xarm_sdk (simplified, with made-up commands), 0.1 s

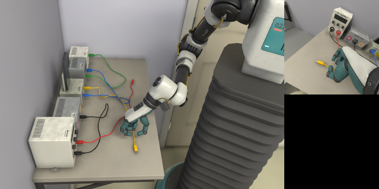R 285 -354 34, 23 16 -96, 56 -83 0, 9, tips 17 30 106, 18 64 108, 6 44 74, -10 40 66, -21 39 59. Base. Camera 869 -117 786, -71 -27 -65, -43 90 9
arm.set_servo_cartesian([284.9, -353.6, 33.9, -179.8, -16.1, 33.7])
arm.set_gripper_position(80)
arm.move_thumb(17.5, 30.1, 106.4)
arm.move_index(17.6, 64.5, 107.7)
arm.move_middle(5.8, 43.8, 74.0)
arm.move_ring(-10.2, 40.3, 65.7)
arm.move_little(-21.5, 39.2, 59.3)
base.move(0.0, 0.0, 0.0)

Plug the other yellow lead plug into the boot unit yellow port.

arm.set_servo_cartesian([285.3, -352.9, 25.2, -180.1, -15.8, 35.4])
arm.set_gripper_position(81)
arm.move_thumb(17.3, 29.9, 106.9)
arm.move_index(18.1, 64.0, 107.7)
arm.move_middle(5.7, 43.9, 74.2)
arm.move_ring(-10.2, 40.4, 65.0)
arm.move_little(-21.0, 39.5, 58.5)
base.move(0.1, -0.1, 0.0)
